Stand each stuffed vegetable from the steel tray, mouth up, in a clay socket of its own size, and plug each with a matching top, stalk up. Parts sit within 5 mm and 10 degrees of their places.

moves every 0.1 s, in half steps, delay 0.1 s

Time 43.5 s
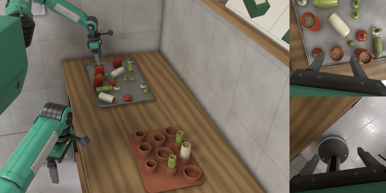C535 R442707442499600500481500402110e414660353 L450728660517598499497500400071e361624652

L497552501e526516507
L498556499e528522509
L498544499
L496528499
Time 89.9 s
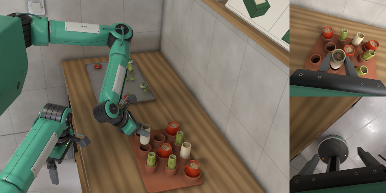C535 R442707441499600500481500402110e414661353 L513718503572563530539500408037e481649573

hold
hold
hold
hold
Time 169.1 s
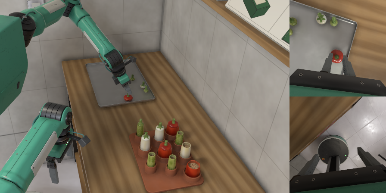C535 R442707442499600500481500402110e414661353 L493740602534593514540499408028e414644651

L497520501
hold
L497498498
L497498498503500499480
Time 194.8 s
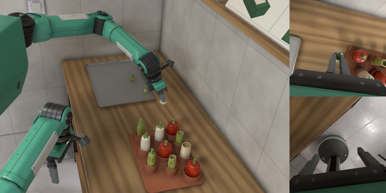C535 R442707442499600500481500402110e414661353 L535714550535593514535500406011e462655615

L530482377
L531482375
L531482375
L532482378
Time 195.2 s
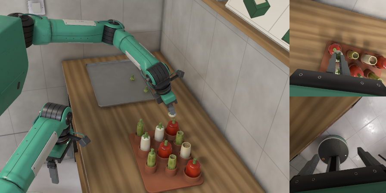C535 R442707441499600500481500402110e414661353 L542711522535593513535500406011e475656592

L529486385
L520506418
L511526454
L503522485
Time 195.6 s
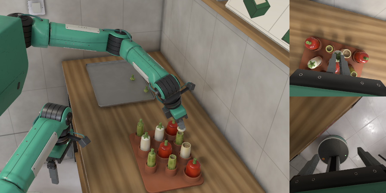C535 R442707441499600500481500402110e414661353 L548711501535593513535500406011e480657573

hold
hold
hold
hold
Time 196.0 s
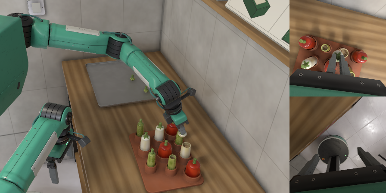C535 R442707441499600500481500402110e414661353 L548713500536593513535500406011e480658573

hold
L498500503
L498500506
hold
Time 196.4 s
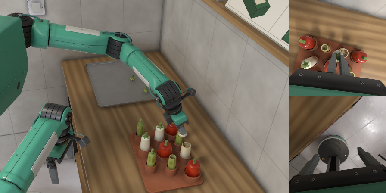C535 R442707441499600500481500402110e414661353 L548713500536593513535500406011e480658573

hold
hold
L515508481
L530518465
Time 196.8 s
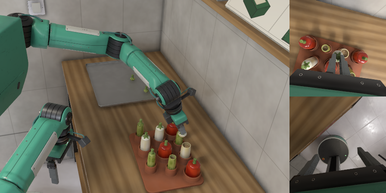C535 R442707441499600500481500402110e414661353 L549713500536593513535500406011e480658571

L522524469
L509526487
L498522499
L496518502
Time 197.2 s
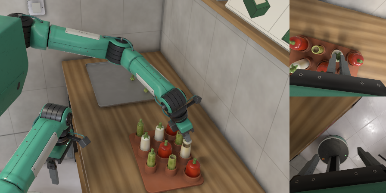C535 R442707441499600500481500402110e414661353 L553719495535593513535500406011e480661565

L498518503
L499516502
L499508502
L497500501
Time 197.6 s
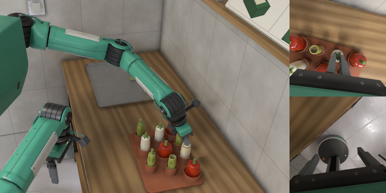C535 R442707441499600500481500402110e414661353 L553723495536593513535500406011e480662564

hold
hold
L499498502500500500511
hold
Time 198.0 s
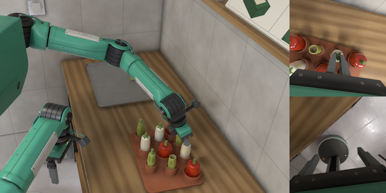C535 R442707441499600500481500402110e414661353 L553723495536593513535500406011e480662564

hold
hold
hold
hold
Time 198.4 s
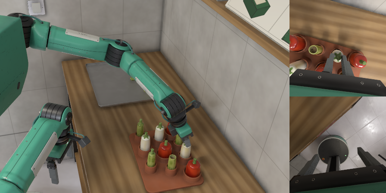C535 R442707441499600500481500402110e414661353 L553723495536593513535500406022e480662564

L497494501
L498472503
L495452516
L481456552
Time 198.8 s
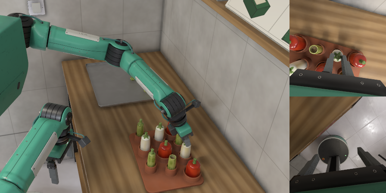C535 R442707441499600500481500402110e414661353 L553719495536592513535500406022e480660566

L464476591499500502500
L456496619498500503500
L453512624e464498617
L451518626499500504500
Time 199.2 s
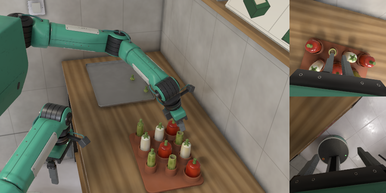C535 R442707441499600500481500402110e414661353 L546715515535593512534499406022e475659591

L453516624499500504503
L451516626499500504500
L452516626499500504500
L452516626499500504500
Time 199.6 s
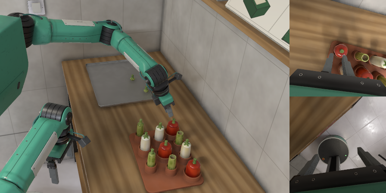C535 R442707441499600500481500402110e414661353 L536719542533594512534500406025e461658615

L451516623
L452514626498500503500
L453514624e424474572
L454514623501498503500
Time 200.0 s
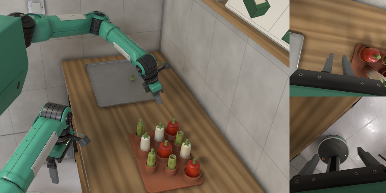C535 R442707442499600500481500402110e414661353 L526723570531595510534499406025e444654634

L453514620501498503500
L452516621499500504500
L453514624498500503503
L452514621499500502500
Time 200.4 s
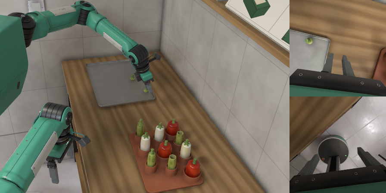C535 R442707442499600500481500402110e414661353 L516727597528595510534500406025e425648646

L453512624501500503500
L453512620
L453514620499500502500
L454514618498500503500
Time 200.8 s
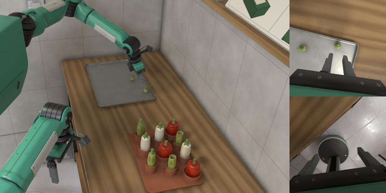C535 R442707442499600500481500402110e414661353 L506731624526596510534500406028e410641652

L456512615
L464508591
L472506568502500501500
L485502533
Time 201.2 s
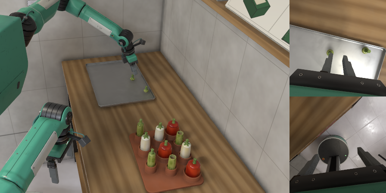C535 R442707442499600500481500402110e414661353 L498734647525596509534500406028e402636654

hold
hold
hold
hold
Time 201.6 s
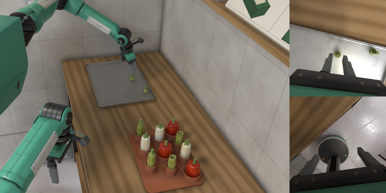C535 R442707442499600500481500402110e414661353 L497734650524597509534500406028e401636654

hold
L498496496
hold
hold
L497496498
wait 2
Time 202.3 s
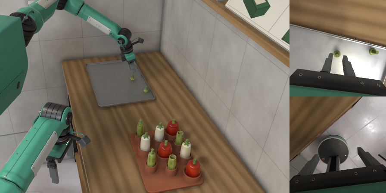C535 R442707442499600500481500402110e414661353 L497734649524597509534500406028e401636654

L498522499
L498546496
L499550494
L499538497
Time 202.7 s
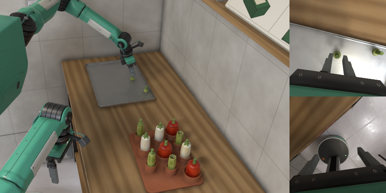C535 R442707442499600500481500402110e414661353 L497742649524597509534500406028e405638653

L497520498
L497504498
hold
L498498499500500500480
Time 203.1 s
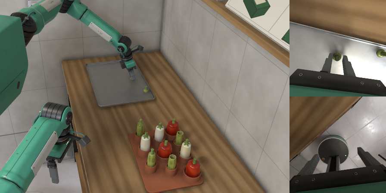C535 R442707442499600500481500402110e414661353 L497745649524597509534500406028e406639653

L498498499
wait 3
L498496499500500500497
L498496499500500500497
L498498499500500500497
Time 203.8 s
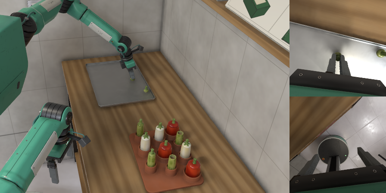C535 R442707442499600500481500402110e414661353 L497745649524597509534500406011e406639653

L498498499500500500504
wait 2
L497470498
L499440494
L506414473
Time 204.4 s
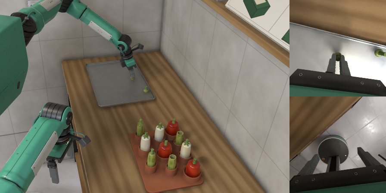C535 R442707442499600500481500402110e414661353 L497739649524597509534500406011e404637654

L515404448
L527424415
L538454386
L544476374
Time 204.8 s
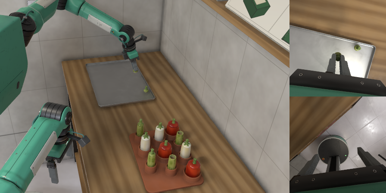C535 R442707441499600500481500402110e414661353 L503723631524597509534500406011e406638653

L543482371
L542484372e582534472
L541484371e587526466
L542482372
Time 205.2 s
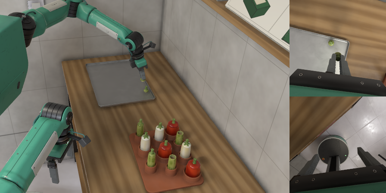C535 R442707442499600500481500402110e414660353 L513720604524597509534500406011e422645647

L541484371499500502500
L542484372
L544484371
L541484371
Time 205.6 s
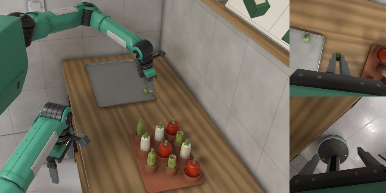C535 R442707442499600500481500402110e414660353 L522717576523597509535500406011e442652635

L542484370e592516417
L542484370
L543482371
L542484370
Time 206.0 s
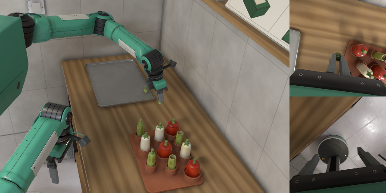C535 R442707441499600500481500402110e414661353 L532714548523597509535500406011e461655616

L542484372
L540484376
L538486384
L527508415
